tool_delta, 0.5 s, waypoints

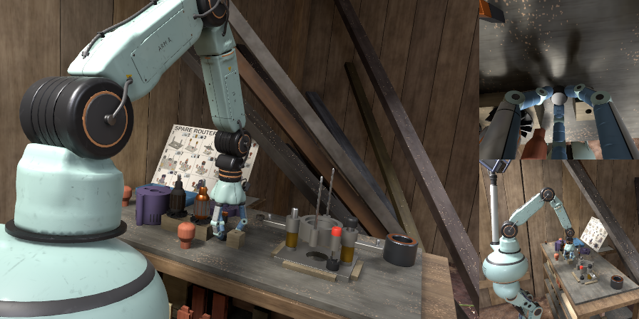R -7 383 964, -1 100 1, 46 1 -89, 22, tips 0 -19 146, 17 9 146, -16 9 146. Base. Camera 422, 2 18 98, 100 -9 0

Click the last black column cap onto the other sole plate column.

R508509448500500500485t500511495i485493492m514492493
